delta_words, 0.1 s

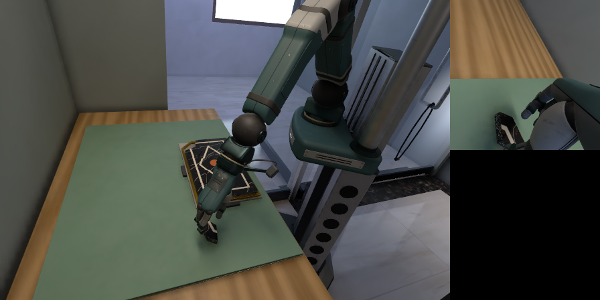R 15 460 368, -3 100 5, -62 2 -79, 28, tips 15 17 124, 15 76 125, 6 44 74. Base. Camera 515, 6 56 83, 99 -11 0

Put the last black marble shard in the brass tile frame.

R left 3 down 5 away 4 tipnear 5 cw 9 tipright 3 open 1t500499501i500502500m500500501 B500500500
